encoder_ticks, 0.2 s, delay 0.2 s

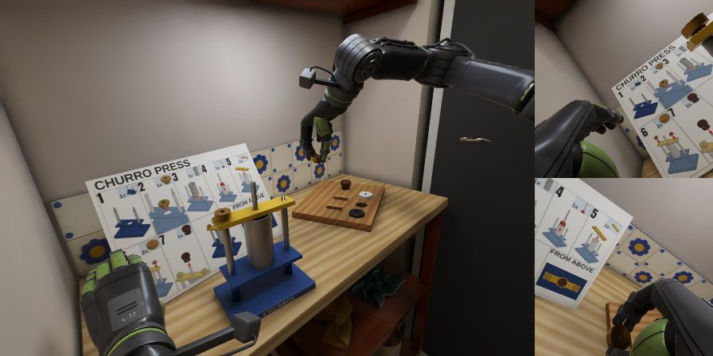R joints 111 34 -91 113 73 -96 94, 473 -109 255, 0 0 -100, 96 -29 0, 22, tips 15 25 124, 24 62 125, 6 63 125, -10 43 56, -22 42 51. L joints -1 15 23 120 54 -43 -30, 511 318 131, 76 -14 -64, -63 11 -77, 96, tips 15 12 123, 21 -106 124, 4 -106 125, -13 -107 122, -28 -104 102. Torso joints 398. Base. Camera 143 383 407, 68 -66 -32, -72 -69 -9
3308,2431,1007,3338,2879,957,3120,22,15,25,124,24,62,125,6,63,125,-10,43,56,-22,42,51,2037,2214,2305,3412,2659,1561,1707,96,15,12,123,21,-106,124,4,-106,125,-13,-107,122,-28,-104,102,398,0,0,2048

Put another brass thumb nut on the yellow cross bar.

3298,2250,1026,3253,2882,945,3165,7,16,43,119,22,55,123,6,53,121,-11,42,56,-21,41,52,2037,2214,2306,3413,2660,1561,1707,96,15,12,123,21,-106,124,4,-106,125,-13,-107,122,-28,-104,102,398,0,0,2048
